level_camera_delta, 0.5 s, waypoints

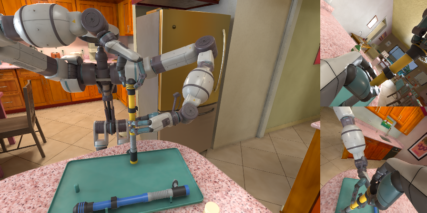R -114 177 685, 2 100 -1, 98 -2 -21, 31, tips 22 30 153, 31 81 154, 6 83 154. L -110 357 677, -94 20 27, 28 -1 96, 18, tips 22 -37 153, 31 -75 155, 6 -76 154. Camera 585, 1 38 93, 100 -2 0

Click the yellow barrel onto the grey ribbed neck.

R500508500500500500485t503533490i498480493m501489496 L500506499500500500503t500502499i500498500m500498500
